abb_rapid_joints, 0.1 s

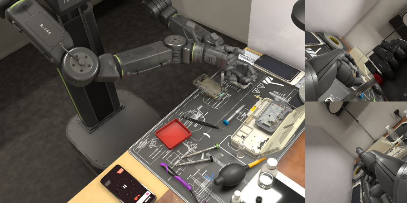R joints 51 0 -87 72 136 46 9, 568 214 164, 40 92 -4, 92 -40 -1, 0, tips 45 84 65, 19 39 47, 4 37 44, -10 35 39, -24 37 53. L joints 6 13 -8 82 118 -13 -14, 603 166 85, 58 -82 0, -82 -58 1, 12, tips 14 -22 91, 14 -57 92, 6 -37 62, -8 -34 55, -18 -34 49. Torso joints 706. Base. Camera 937 -415 763, -53 39 -75, 69 72 -11
T_ROB_R: MoveAbsJ [51.1,-0.5,-87.2,72.4,136.2,45.7,9.1], vmax, fine, tool0;
T_ROB_R: g_MoveTo 0.0;
T_ROB_R: Set_thumb [45.4,84.3,65.4];
T_ROB_R: Set_index [19.5,39.1,47.4];
T_ROB_R: Set_middle [3.8,37.5,44.2];
T_ROB_R: Set_ring [-10.0,35.3,38.9];
T_ROB_R: Set_little [-23.9,37.3,53.0];
T_ROB_L: MoveAbsJ [6.4,12.8,-7.6,82.0,117.5,-12.7,-14.2], vmax, fine, tool0;
T_ROB_L: g_MoveTo 11.8;
T_ROB_L: Set_thumb [14.1,-22.4,90.7];
T_ROB_L: Set_index [14.3,-57.0,91.7];
T_ROB_L: Set_middle [5.6,-36.6,61.8];
T_ROB_L: Set_ring [-8.3,-34.3,55.1];
T_ROB_L: Set_little [-18.5,-33.7,49.1];
Set_torso [706.0];
Set_base [0.0,0.0,0.0];

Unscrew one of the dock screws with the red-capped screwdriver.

T_ROB_R: MoveAbsJ [51.1,-0.5,-87.2,72.3,136.2,45.7,9.1], vmax, fine, tool0;
T_ROB_R: Set_thumb [45.4,84.0,65.8];
T_ROB_R: Set_index [19.6,40.6,46.4];
T_ROB_R: Set_middle [3.9,39.2,43.3];
T_ROB_R: Set_ring [-10.1,36.5,38.1];
T_ROB_R: Set_little [-24.3,38.3,52.3];
T_ROB_L: g_MoveTo 12.0;
T_ROB_L: Set_thumb [14.0,-22.2,90.8];
T_ROB_L: Set_index [13.7,-56.3,91.3];
T_ROB_L: Set_middle [5.6,-37.1,61.3];
T_ROB_L: Set_ring [-8.4,-34.6,55.1];
T_ROB_L: Set_little [-18.4,-33.8,48.9];
Set_base [0.1,0.0,0.0];
